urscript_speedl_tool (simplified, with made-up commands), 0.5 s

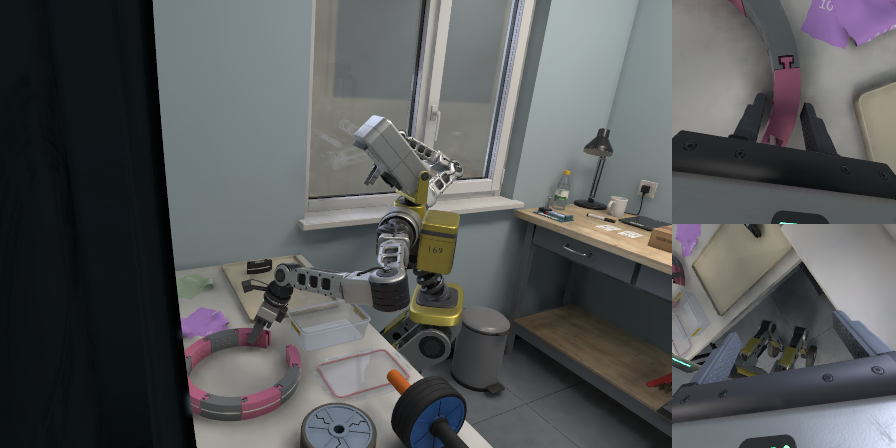R 156 376 1668, -49 83 -27, -7 26 96, 110. L -185 672 1014, -44 90 4, 9 -1 100, 42. Base. Camera 705, 2 32 95, 100 -6 0

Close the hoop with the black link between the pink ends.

right: speedl(in_tool([0.000, 0.000, 0.000, 0.00, 0.00, 0.00]), a=5)
right: rq_move(0)
left: speedl(in_tool([0.022, 0.004, -0.041, -0.01, 0.00, 0.02]), a=5)
left: rq_move(158)
set_base([0.000, 0.000, 0.000])
